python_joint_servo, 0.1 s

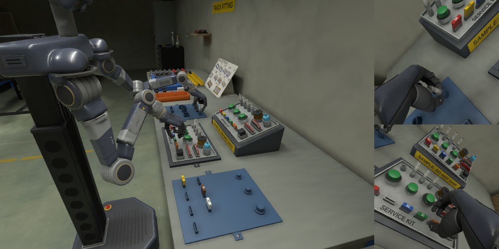R joints 30 19 -74 123 -9 -100 44, 396 -61 67, 3 1 -100, 100 -2 3, 21, tips 15 29 124, 24 65 126, 6 65 125, -10 41 63, -22 40 58. L joints 46 52 -61 75 44 -65 0, 614 269 39, 0 0 -100, -97 22 0, 11, tips 15 -32 124, 24 -60 126, 6 -55 125, -10 -40 65, -22 -39 58. Torso joints 600. Base. Camera 286 -843 544, 19 86 -47, 98 -22 -1
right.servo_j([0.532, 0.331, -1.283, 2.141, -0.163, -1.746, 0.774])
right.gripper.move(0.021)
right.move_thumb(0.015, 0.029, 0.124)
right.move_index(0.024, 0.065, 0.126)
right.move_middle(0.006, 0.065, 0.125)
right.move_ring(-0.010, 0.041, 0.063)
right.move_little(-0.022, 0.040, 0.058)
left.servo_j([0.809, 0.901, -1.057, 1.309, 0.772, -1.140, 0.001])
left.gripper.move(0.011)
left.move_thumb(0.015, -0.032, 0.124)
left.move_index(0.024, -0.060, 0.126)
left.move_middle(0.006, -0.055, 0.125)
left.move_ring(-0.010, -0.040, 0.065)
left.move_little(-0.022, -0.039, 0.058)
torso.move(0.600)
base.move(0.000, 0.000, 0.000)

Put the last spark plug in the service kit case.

right.servo_j([0.729, 0.258, -1.318, 2.209, -0.144, -1.721, 0.618])
right.move_thumb(0.015, 0.028, 0.124)
right.move_index(0.023, 0.065, 0.126)
right.move_ring(-0.010, 0.041, 0.065)
left.gripper.move(0.000)
left.move_thumb(0.016, -0.041, 0.121)
left.move_index(0.023, -0.054, 0.124)
left.move_middle(0.006, -0.051, 0.123)
left.move_ring(-0.010, -0.040, 0.062)
left.move_little(-0.020, -0.040, 0.055)
